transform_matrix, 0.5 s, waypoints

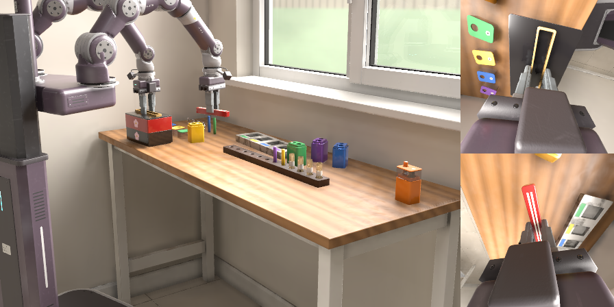R 519 -277 973, 0 1 -100, 100 -1 0, 19. L 462 9 946, 0 0 -100, -98 22 0, 27. Base. Camera -1173 -1702 1371, 76 60 -25, 62 -78 -1
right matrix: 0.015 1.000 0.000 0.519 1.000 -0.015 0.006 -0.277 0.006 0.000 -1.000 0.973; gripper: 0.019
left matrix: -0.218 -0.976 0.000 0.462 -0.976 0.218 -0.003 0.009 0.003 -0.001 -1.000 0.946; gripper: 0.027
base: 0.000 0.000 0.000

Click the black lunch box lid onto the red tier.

right matrix: 0.015 1.000 -0.001 0.519 1.000 -0.015 0.004 -0.277 0.004 -0.001 -1.000 0.973; gripper: 0.000
left matrix: -0.218 -0.976 -0.001 0.462 -0.976 0.218 -0.002 0.009 0.002 0.001 -1.000 0.946; gripper: 0.042
